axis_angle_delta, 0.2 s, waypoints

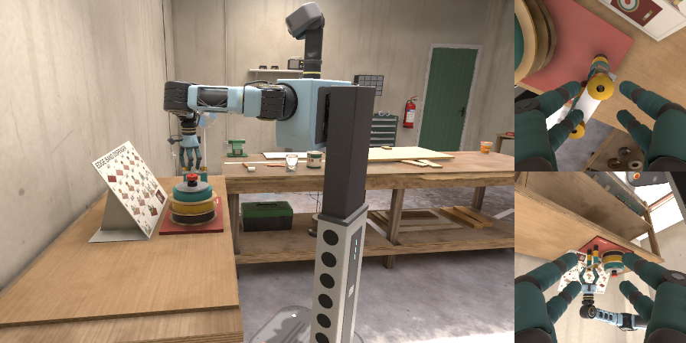R 388 -334 1166, 7 67 -74, -99 11 0, 46, tips 19 -31 131, 19 31 131, -19 30 131, -19 -31 131. L 513 173 1002, 0 0 -100, 96 -29 0, 40, tips 19 28 131, 19 -28 131, -19 -27 131, -19 28 131. Base. Camera -480 1018 1322, 58 -77 -26, -80 -60 2

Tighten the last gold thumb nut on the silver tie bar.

right position: 0.0 0.0 0.0; gripper: 4.6; thumb: 0.0 0.0 0.0; index: 0.0 0.0 0.0; middle: 0.0 0.0 0.0; ring: 0.0 0.0 0.0
left position: 1.1 0.0 0.0; rotation: 0.00 0.00 1.00 33.0; gripper: 4.0; thumb: 0.0 0.0 0.0; index: 0.0 0.0 0.0; middle: 0.0 0.0 0.0; ring: 0.0 0.0 0.0
base: 0.0 0.0 0.0
